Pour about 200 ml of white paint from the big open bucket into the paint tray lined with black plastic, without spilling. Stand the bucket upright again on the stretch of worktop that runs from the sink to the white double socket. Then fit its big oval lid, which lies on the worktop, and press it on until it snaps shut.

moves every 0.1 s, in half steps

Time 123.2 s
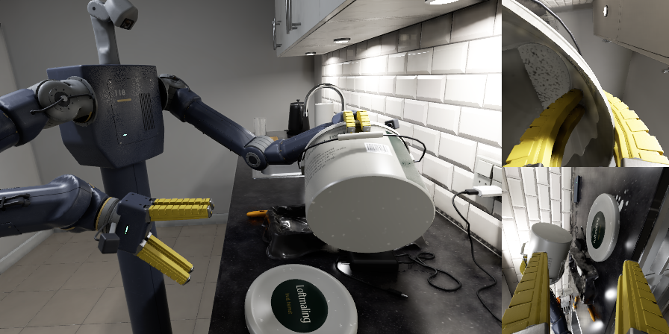C515 R472569377593538499462593500110e334541357 L552530410480490403499400510002e503563522

hold
hold
hold
hold
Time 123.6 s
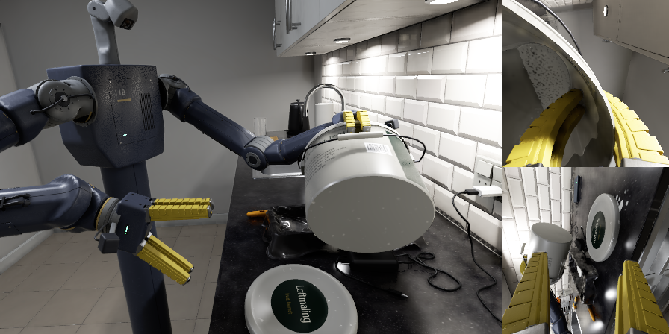C515 R472569377593538499462593500110e334541357 L552530410480490403499400510002e503563522

hold
hold
hold
hold
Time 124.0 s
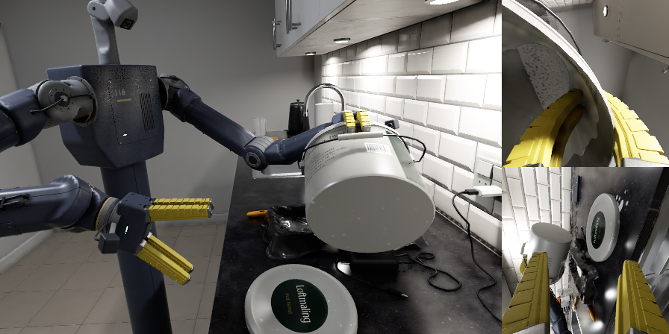C515 R472569377593538499462593500110e334541357 L552530410480490403499400510002e503563522

hold
hold
hold
hold
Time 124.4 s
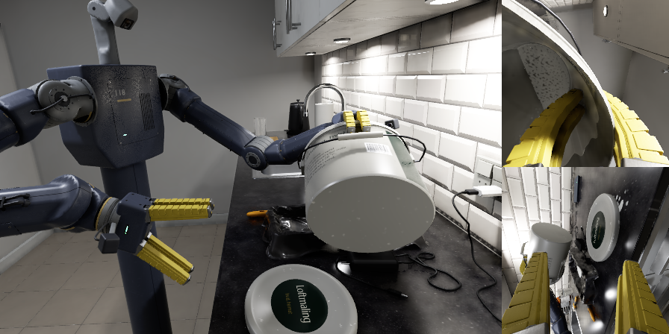C515 R472569377593538499462593500110e334541357 L552530410480490403499400510002e503563522

hold
hold
hold
hold
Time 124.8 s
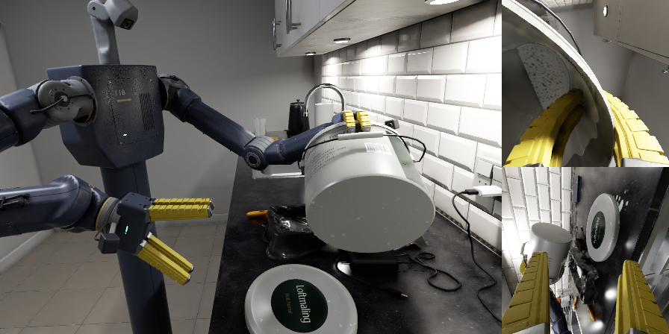C515 R472569377593538499462593500110e334541357 L552530410480490403499400510002e503563522

hold
hold
hold
hold
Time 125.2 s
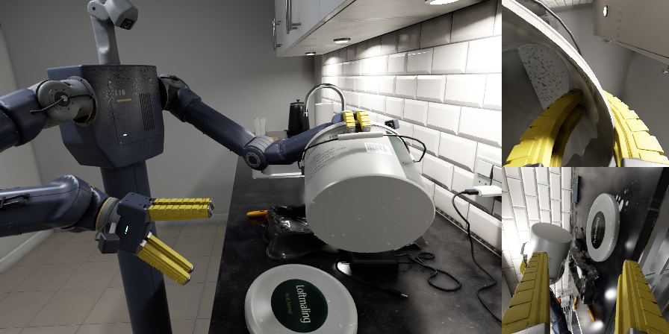C515 R472569377593538499462593500110e334541357 L552530410480490403499400510002e503563522

hold
hold
hold
hold
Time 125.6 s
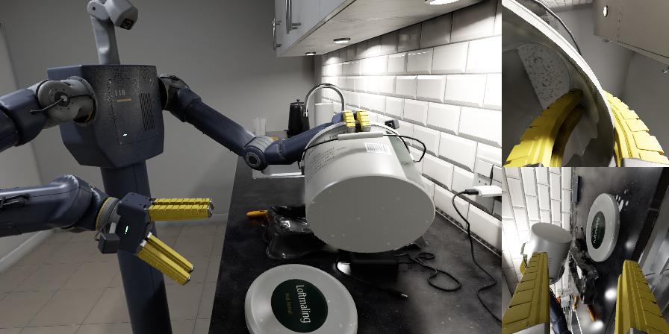C515 R472569377593538499462593500110e334541357 L552530410480490403499400510002e503563522

hold
hold
hold
hold
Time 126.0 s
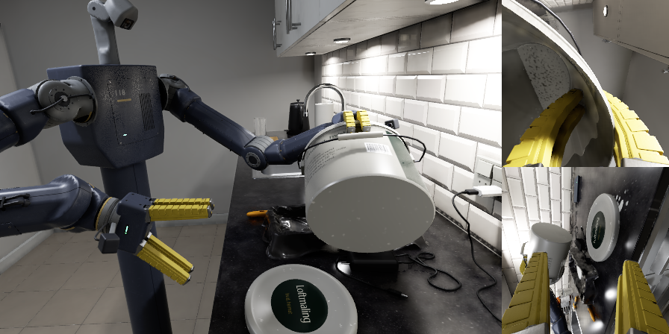C515 R472569377593538499462593500110e334541357 L552530410480490403499400510002e503563522

hold
hold
hold
hold
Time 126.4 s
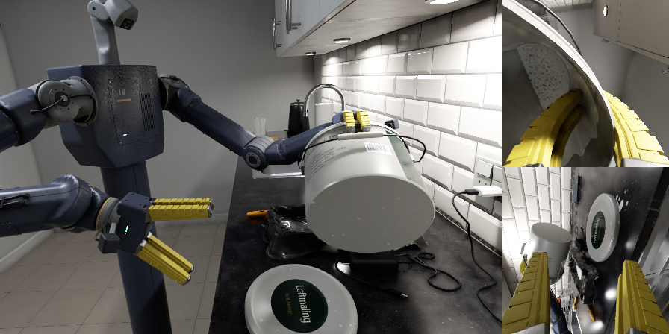C515 R472569377593538499462593500110e334541357 L552530410480490403499400510002e503563522

hold
hold
L498494501
L499494503493500500500
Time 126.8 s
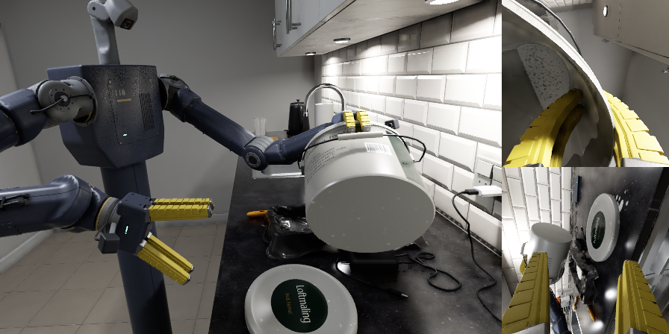C515 R472569377593538499462593500110e334541357 L552530410480490403499400510002e503563522

L500496504491500501500
L500496504
L498496504494500502500
L498494504494500502500
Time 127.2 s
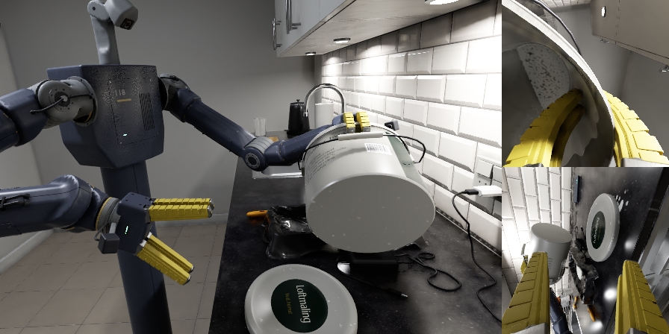C515 R472569377593538499462593500110e334541357 L552531411480488403499401512002e503564523

L498494501
Le496502493
hold
hold
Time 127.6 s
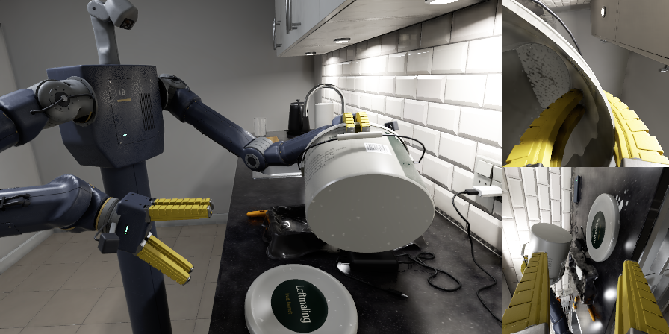C515 R472569377593538499462593500110e334541357 L552531411480488403500401512002e502565523

hold
hold
hold
hold
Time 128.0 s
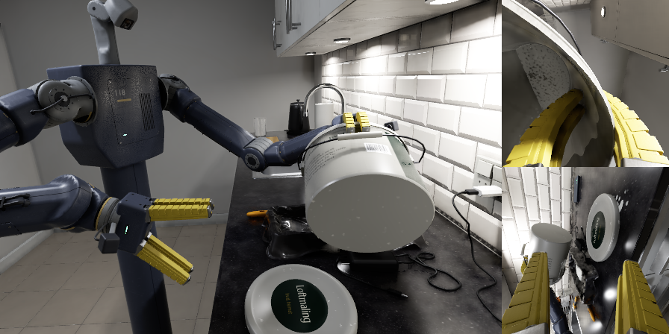C515 R472569377593538499462593500110e334541357 L552531411480488403500401512002e502565523

hold
hold
hold
hold
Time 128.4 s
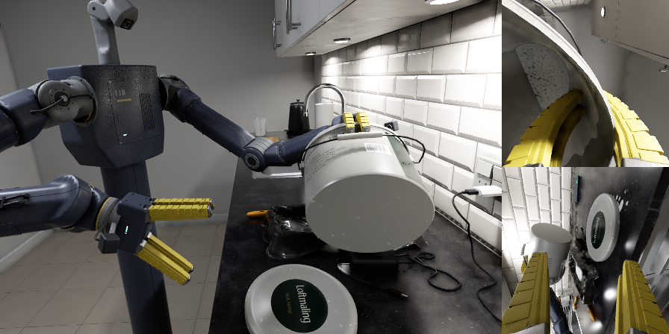C515 R472569377593538499462593500110e334541357 L552531411480488403500401512002e502565523

hold
hold
hold
hold
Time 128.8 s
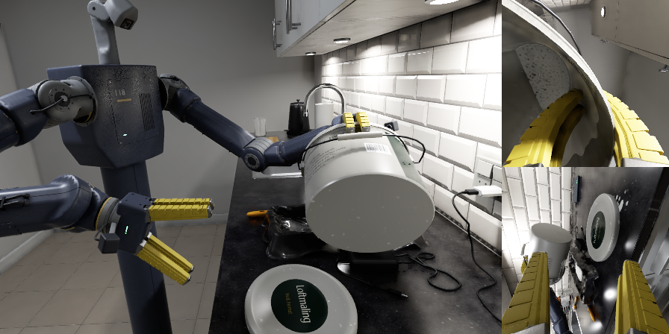C515 R472569377593538499462593500110e334541357 L552531411480488403500401512002e502565523

hold
hold
hold
hold
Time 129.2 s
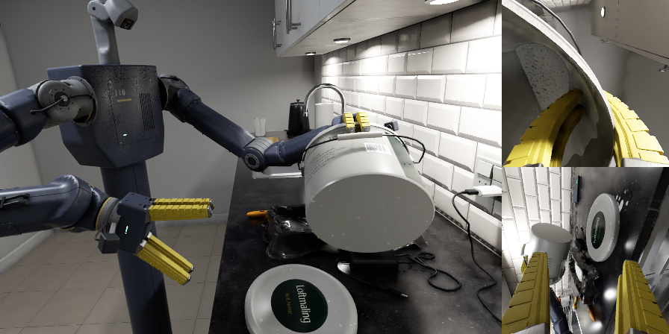C515 R472569377593538499462593500110e334541357 L552531411480488403500401512002e502565523

hold
L499492498497500499500
L497490495500500500500
L495486489504500500500
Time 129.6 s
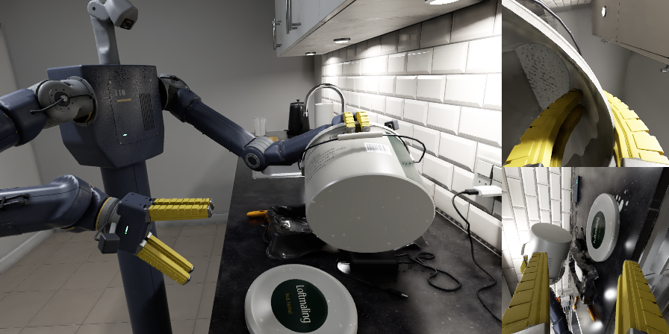C515 R472569377593538499462593500110e334541357 L552531410480490403499401511002e503564522

L495484484506500498500
L497482483510500496500
L498482482511500498500e512472490
L499480484512498500500e510472489
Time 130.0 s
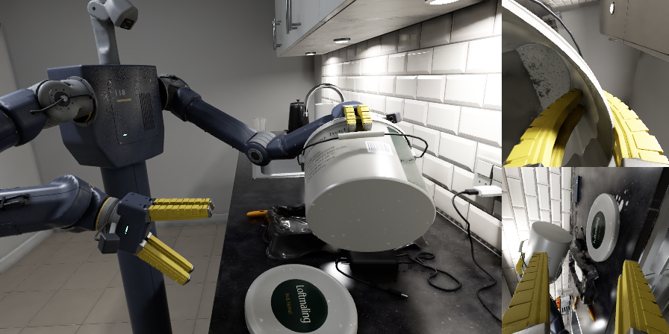C515 R472569377593538499462593500110e334541357 L552528407480499402498400501002e506558521

L498480485510496501500e508478490
L498480485507496500500e506480491
L499480487506496501500e506480491
L501484490503496501500e505484492
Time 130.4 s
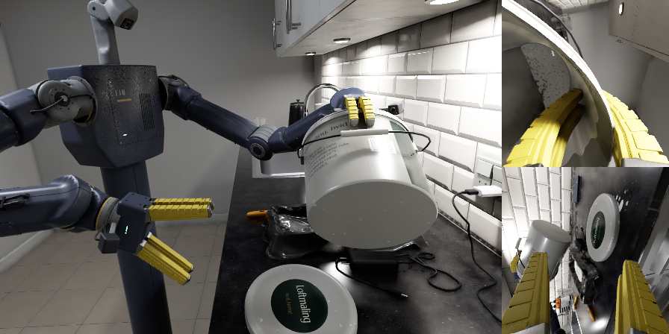C515 R472569377593538499462593500110e334541357 L552525403482508402498400492002e508553520

L498488494501498502500e501490494
Le500496496
L498494501498500501500
hold
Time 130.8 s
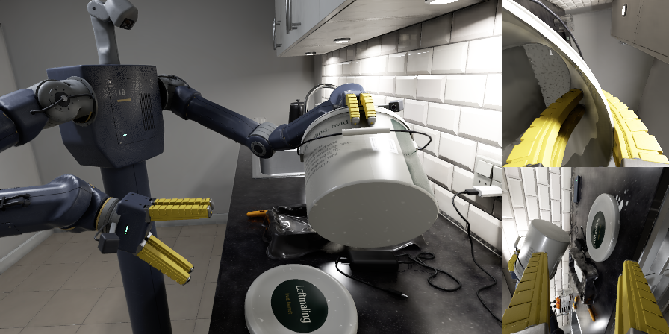C515 R472569377593538499462593500110e334541357 L551525402483510402499401490002e508552520

hold
hold
hold
hold
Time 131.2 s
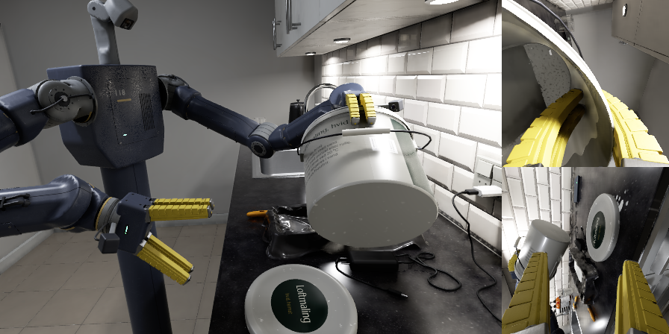C515 R472569377593538499462593500110e334541357 L552525402483511402498401490002e508552520

hold
hold
hold
hold
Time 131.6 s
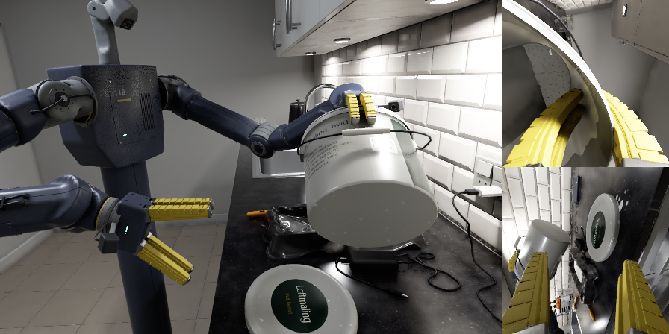C515 R472569377593538499462593500110e334541357 L552525402483511402498401490002e508552520

hold
hold
hold
hold
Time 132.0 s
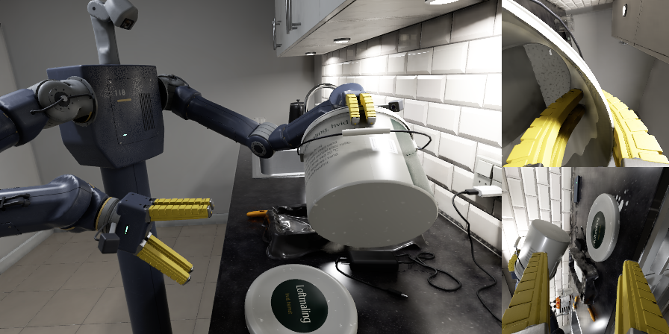C515 R472569377593538499462593500110e334541357 L552525402483511402498401490002e508552520

hold
L499496503496500500500
L499498506493502500500
L499502510488502500500
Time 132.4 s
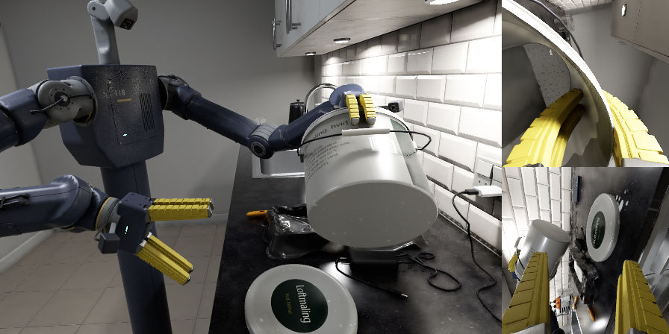C515 R472569377593538499462593500110e334541357 L552525403483509402498400491002e508552520

L500504514487502501500
L500506514486502500500
L501506516486502500500
L500506514486502500500
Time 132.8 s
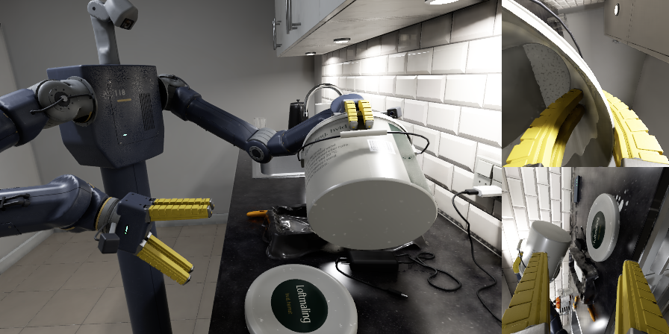C515 R472569377593538499462593500110e334541357 L552527406481502402498400499002e506557521

L499506513487502501500
L500502512487502501500
L499500510487502501500
L499502510488502503500
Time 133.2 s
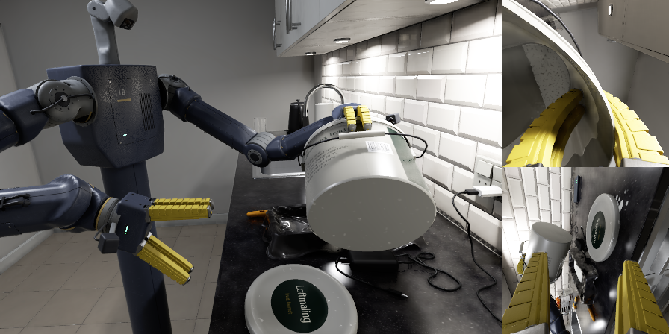C515 R472569377593538499462593500110e334541357 L552529408480495402498400505002e505561522

L499502510488500503500
L501498509488500503500
L500498507488500500500
L498498504489500502500
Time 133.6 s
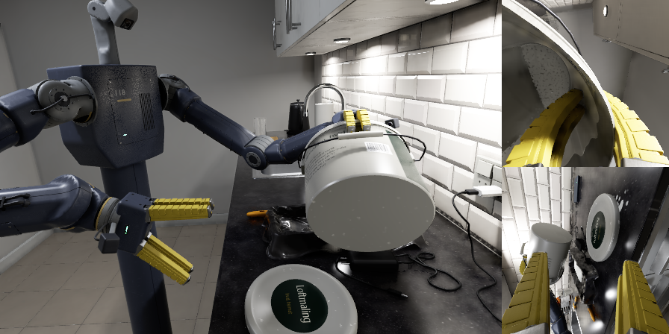C515 R472569377593538499462593500110e334541357 L552530410480490403499401510002e503563523

L498498504
L499494503492500503500
L499494503
L498496501
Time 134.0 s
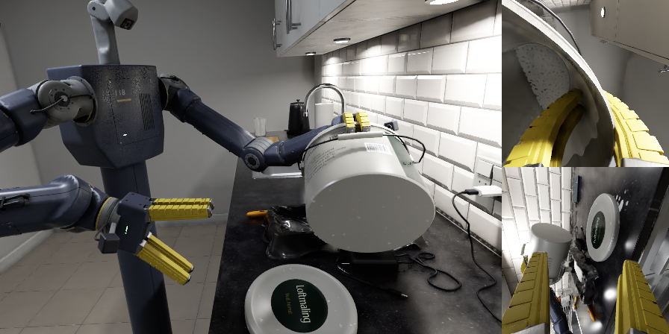C515 R472569377593538499462593500110e334541357 L552531411480488403500401512002e502565523

hold
hold
hold
hold
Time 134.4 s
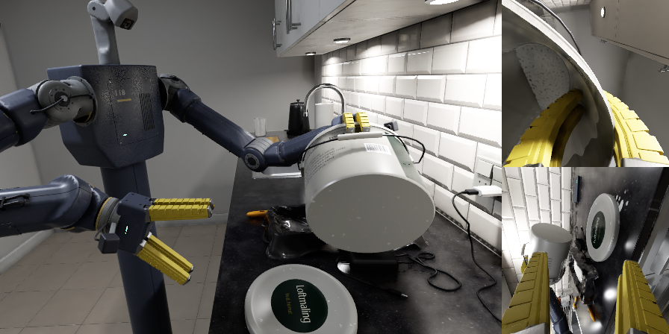C515 R472569377593538499462593500110e334541357 L552531411480488403500401513002e502565523

L498494501
hold
hold
L498496501493500500500
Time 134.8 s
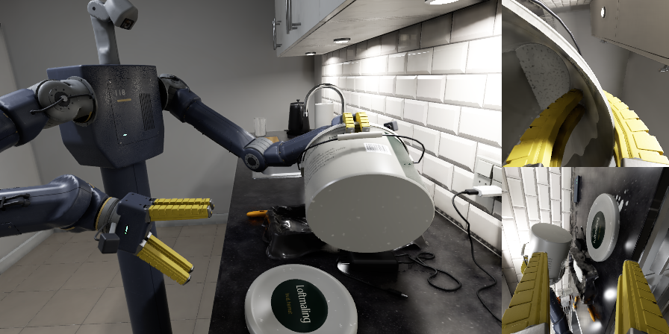C515 R472569377593538499462593500110e334541357 L552531411480488403500401513002e502565523

hold
hold
L499492498498502501500
L498490497500502500500
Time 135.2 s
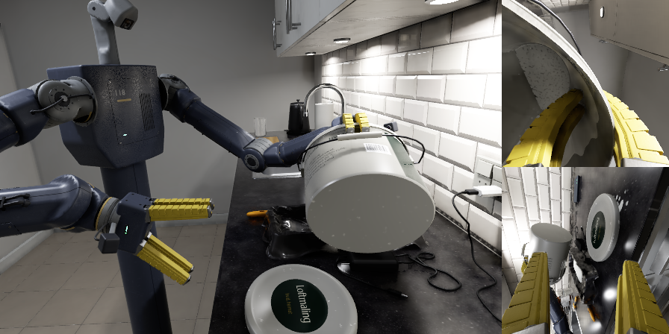C515 R472569377593538499462593500110e334541357 L552531411480487403500401513002e502565523

L498488494502500499500
L498486489504498500500e505488492
L498484485507500500500e508480490
L495482482511500498500e511474491
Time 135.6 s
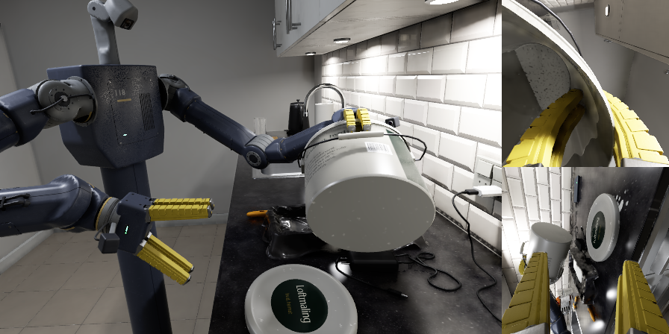C515 R472569377593538499462593500110e334541357 L552530409480494402499400507002e504561522

L495482482511498498500e511474491
L497480483511498498500e511474491
L498482485509498499500e509476492
L500480486507496500500e508478490
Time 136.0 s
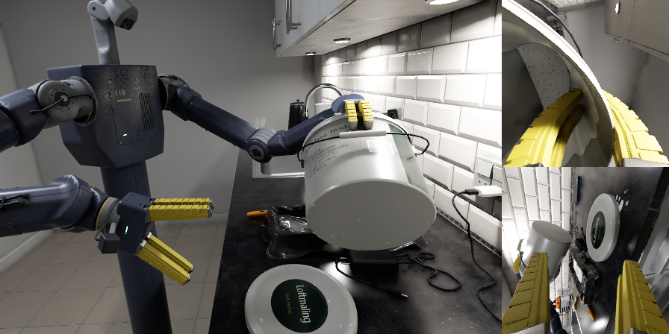C515 R472569377593538499462593500110e334541357 L551527405481505402498400496002e507555521

L500480488506496501500e506482491
L498482489504496502500e505484492
L498490494503498501500e501490494
L499494498e500496496
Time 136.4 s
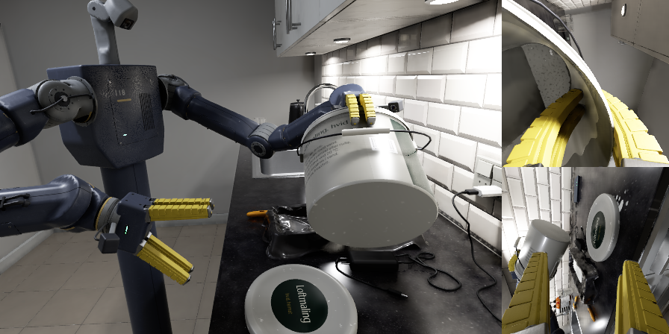C515 R472569377593538499462593500110e334541357 L551525402483510402498401490002e508552520

Le499500498
hold
hold
hold
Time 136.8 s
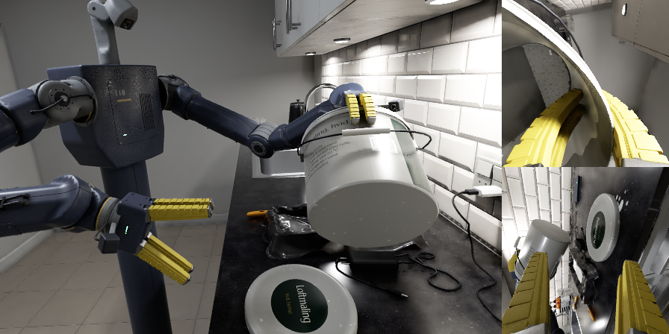C515 R472569377593538499462593500110e334541357 L552525402483511402498401490002e508552520

hold
hold
hold
hold
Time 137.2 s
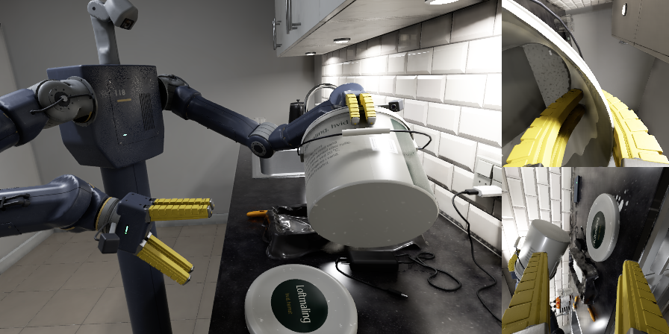C515 R472569377593538499462593500110e334541357 L552525402483511402498401490002e508552520

hold
hold
hold
hold
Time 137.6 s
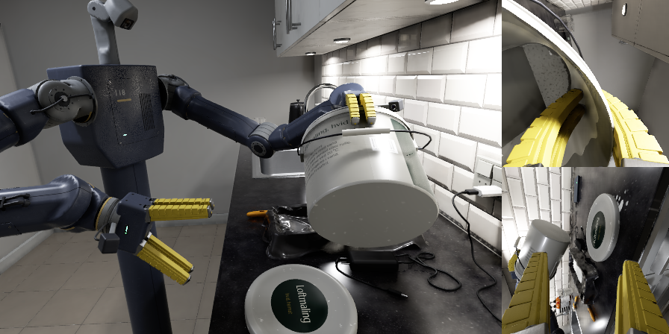C515 R472569377593538499462593500110e334541357 L552525402483511402498401490002e508552520

hold
hold
hold
hold
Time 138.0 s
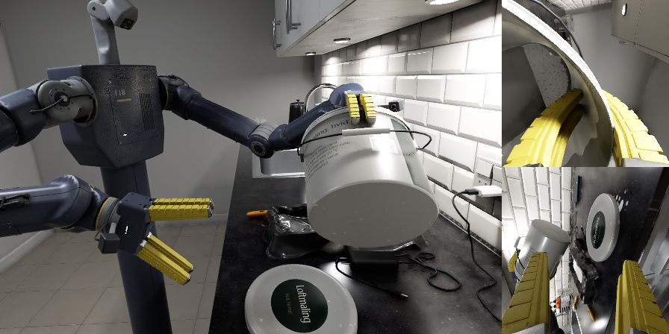C515 R472569377593538499462593500110e334541357 L552525402483511402498401490002e508552520

hold
L487492499500500500500
L472488497504500500500
L451484493512500500500
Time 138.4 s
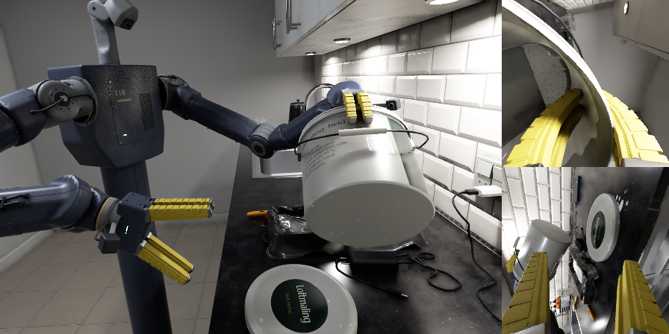C515 R472569377593538499462593500110e334541357 L549524402483513402498401487002e508552520

L434482492515500498500
L427480501519502497500e508490509
L430484516523504495500e516482514
L440488533526504496500e523472526
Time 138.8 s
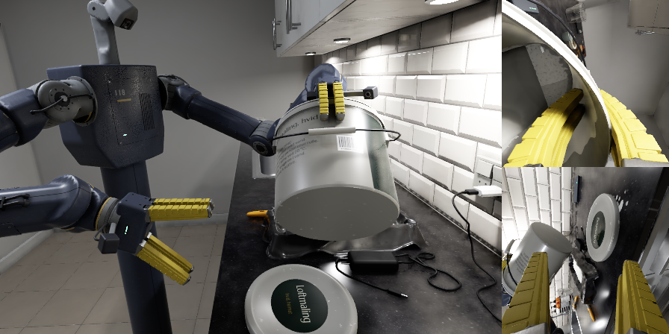C515 R472569377593538499462593500110e334541357 L534521402483529406495404472002e510550523

L446490546527504495500e530464533
L450490553529506494500e531456535
L451492554529506494500
L454490555529504494500
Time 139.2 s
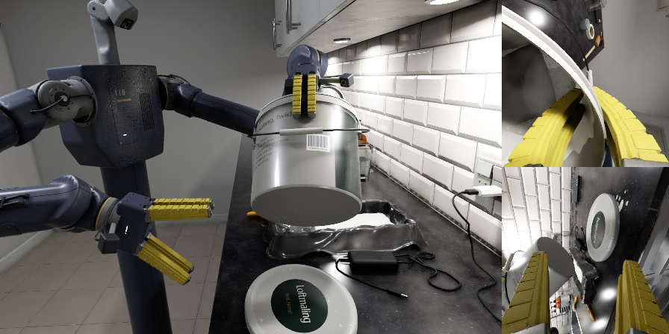C515 R472569377593538499462593500110e334541357 L523521412483549415490413452001e516543530

L455490557529504494500
L457492560529506494500
L461492565529506494500
L467492571531506492500
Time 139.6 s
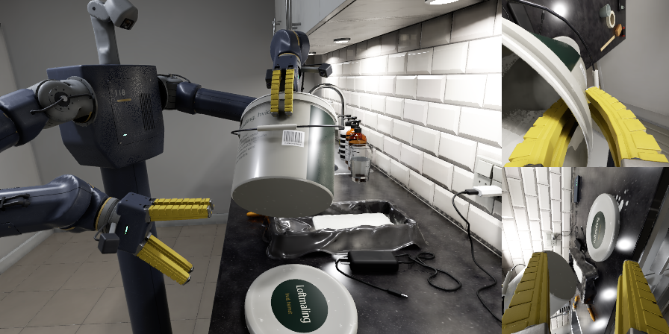C515 R472569377593538499462593500110e334541357 L513520424483567427484425435001e522532537

L470494573531506492500
L477494576531506492500
L479494579531506492500
L480494581531506492500e512440530
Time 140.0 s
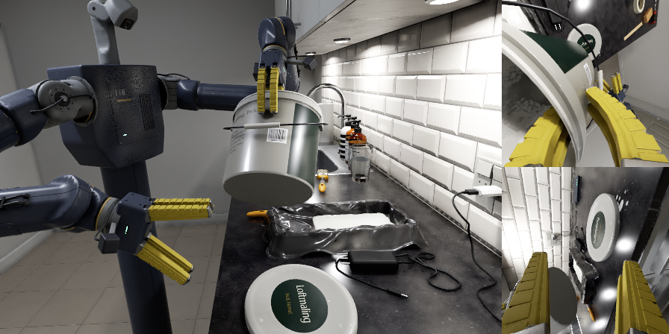C515 R472569377593538499462593500110e334541357 L507521440485582445477443421001e526519544

L481498583530506491500
L483504582530506491500
L487508581531506492500
L490514582531506492500
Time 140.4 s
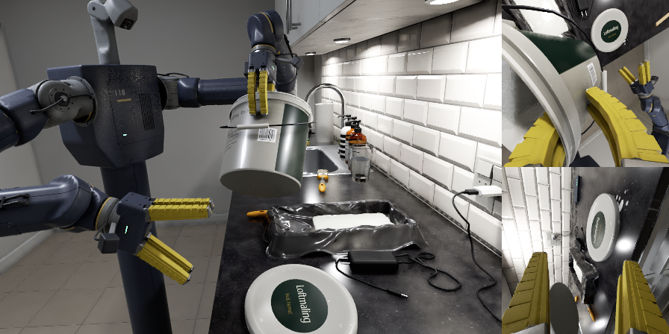C515 R472569377593538499462593500110e334541357 L503523457489593464471462412001e527509552

L494520580530504491500
L495526579529504489500
L497532578531506490500
L498534575531506490500
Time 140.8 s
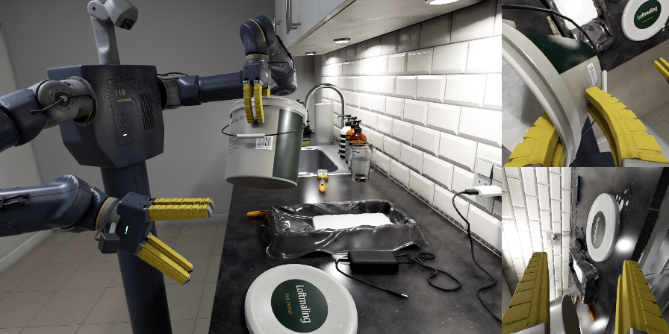C515 R472569377593538499462593500110e334541357 L501530473495599484465483408001e528502560

R500500500 L498536572531504490500
L501540566530504491500
L503542557530504491500
L503546546529504489500
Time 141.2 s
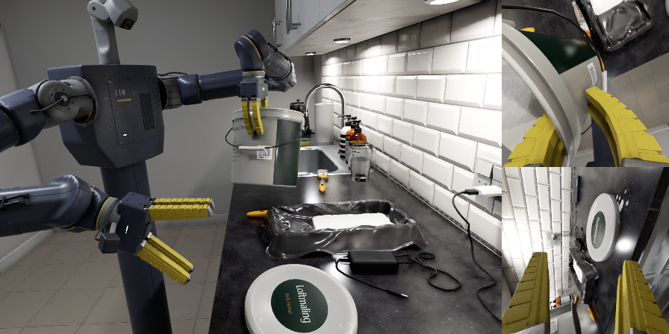C515 R472569377593538499462593500110e334541357 L501540487502600503462503408001e528499565

L502548537529502489500
L504548528527502490500
L503544524523500492500e500498469
L501538516519500493500
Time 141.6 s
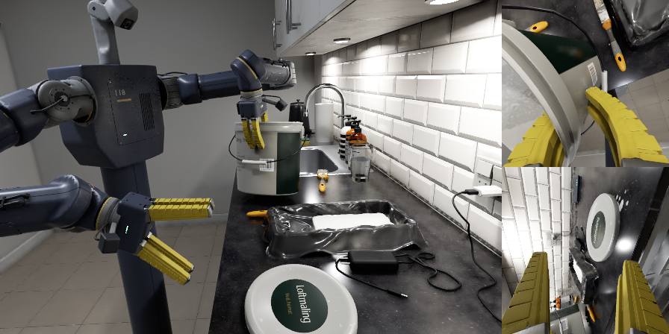C515 R472569377593538499462593500110e334541357 L502552494508598518461520410001e528499564

L500532512516500495500
L500524504
L499520503
L500520500
